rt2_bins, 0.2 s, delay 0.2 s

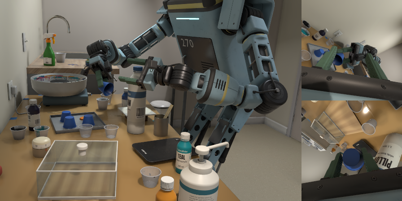R 564 38 872, 13 76 -64, -62 -44 -65, 46. L 522 159 961, 58 -81 2, -57 -39 73, 70. Base. Camera 949 1093 1117, -48 -84 -25, -87 48 5

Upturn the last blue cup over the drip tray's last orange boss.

0 125 102 117 110 107 143 150 119 121 137 152 125 116 93 128 128 128
